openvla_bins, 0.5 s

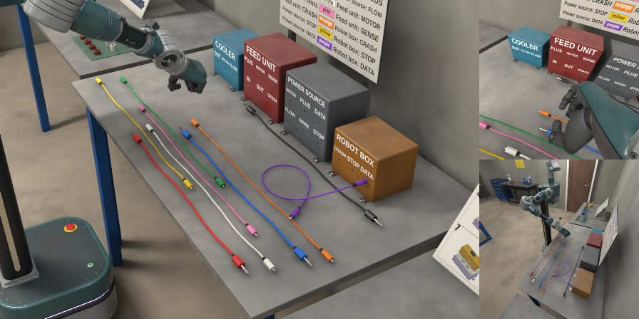R -151 -193 1754, -26 55 79, 86 -24 45, 11, tips 17 29 107, 18 65 108, 6 44 74, -10 40 66, -21 39 59. Base. Camera 989, 0 -82 -57

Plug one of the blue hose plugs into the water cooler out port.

126 159 147 126 129 130 44 128 125 128 127 131 128 128 128 128 128 128 128 128 128 128 128 128 128
